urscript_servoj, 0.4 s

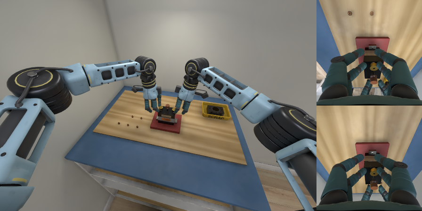R joints 86 12 -75 59 -95 93 52, 576 -34 982, 0 16 -99, -100 8 1, 22, tips 19 -19 131, 19 19 131, -19 25 132, -19 -14 130. L joints 104 24 -106 72 -68 78 39, 562 94 982, 0 -16 -99, 100 -8 1, 21, tips 19 19 131, 19 -19 131, -19 -14 130, -19 25 132. Torso joints 678. Base. Camera 137 13 1385, 74 11 -67, 15 -99 0
servoj([1.4973, 0.2083, -1.3078, 1.0378, -1.6557, 1.6251, 0.8995]) # right
rq_move(205) # right
set_thumb([0.019, -0.019, 0.131]) # right
set_index([0.019, 0.019, 0.131]) # right
set_middle([-0.019, 0.025, 0.132]) # right
set_ring([-0.019, -0.014, 0.130]) # right
servoj([1.8109, 0.4227, -1.8427, 1.2502, -1.1918, 1.3691, 0.6847]) # left
rq_move(206) # left
set_thumb([0.019, 0.019, 0.131]) # left
set_index([0.019, -0.019, 0.131]) # left
set_middle([-0.019, -0.014, 0.130]) # left
set_ring([-0.019, 0.025, 0.132]) # left
set_torso([0.678])
set_base([0.000, 0.000, 0.0000])

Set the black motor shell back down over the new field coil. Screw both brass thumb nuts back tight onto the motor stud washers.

servoj([1.5075, 0.1378, -1.3143, 0.9708, -1.6642, 1.6103, 0.9074]) # right
rq_move(204) # right
set_middle([-0.019, 0.015, 0.130]) # right
set_ring([-0.019, -0.018, 0.131]) # right
servoj([1.8032, 0.3676, -1.8340, 1.2241, -1.1859, 1.3679, 0.7079]) # left
rq_move(207) # left
set_middle([-0.019, -0.019, 0.131]) # left
set_ring([-0.019, 0.014, 0.130]) # left
set_base([0.000, 0.000, 0.0003])
